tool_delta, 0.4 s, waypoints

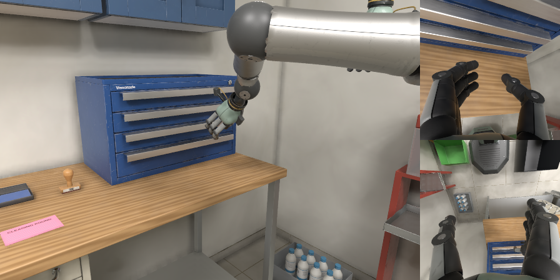R 443 1 817, 0 100 0, -77 0 -64, 126, tips 0 -75 145, 23 74 147, 0 74 147, -23 74 147. L 38 224 1018, -31 69 66, 78 -21 59, 43, tips 0 31 145, 23 -29 147, 0 -30 147, -23 -29 147. Camera 409, 0 25 97, 100 -1 0

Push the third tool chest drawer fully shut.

done
